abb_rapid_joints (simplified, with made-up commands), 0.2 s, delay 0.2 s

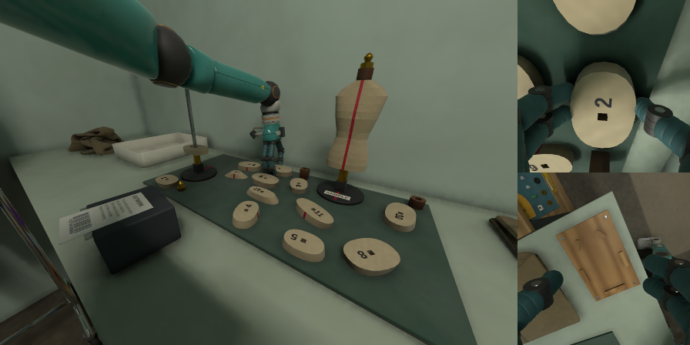R joints 109 105 -82 114 -69 95 38, 364 -398 1091, 0 0 -100, -100 8 0, 72, tips 0 -46 146, 12 44 146, -12 44 146. L joints 68 64 -59 48 -84 78 17, 560 474 829, 4 -16 -99, 93 36 -2, 52, tips 0 35 145, 12 -33 147, -12 -36 147. Torso joints 469. Base. Head 52 24. Camera 165 72 1053, 57 72 -40, 78 -62 0
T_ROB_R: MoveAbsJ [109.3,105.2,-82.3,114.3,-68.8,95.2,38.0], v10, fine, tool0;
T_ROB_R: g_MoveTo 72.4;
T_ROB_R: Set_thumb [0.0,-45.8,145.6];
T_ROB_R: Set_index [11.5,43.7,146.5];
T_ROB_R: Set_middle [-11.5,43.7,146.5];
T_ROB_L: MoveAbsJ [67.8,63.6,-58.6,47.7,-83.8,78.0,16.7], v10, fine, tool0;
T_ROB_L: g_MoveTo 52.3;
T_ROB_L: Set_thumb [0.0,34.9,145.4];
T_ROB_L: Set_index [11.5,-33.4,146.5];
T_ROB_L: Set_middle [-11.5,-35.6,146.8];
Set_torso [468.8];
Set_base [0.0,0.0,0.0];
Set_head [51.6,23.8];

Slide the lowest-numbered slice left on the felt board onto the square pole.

T_ROB_R: g_MoveTo 72.7;
T_ROB_R: Set_index [11.5,44.1,146.5];
T_ROB_R: Set_middle [-11.5,44.1,146.5];
T_ROB_L: MoveAbsJ [69.9,75.3,-56.2,59.9,-80.9,85.1,20.2], v400, fine, tool0;
T_ROB_L: g_MoveTo 37.1;
T_ROB_L: Set_thumb [0.0,18.6,141.7];
T_ROB_L: Set_index [11.5,-21.6,143.6];
T_ROB_L: Set_middle [-11.5,-21.6,143.8];
Set_base [0.0,-0.1,0.0];
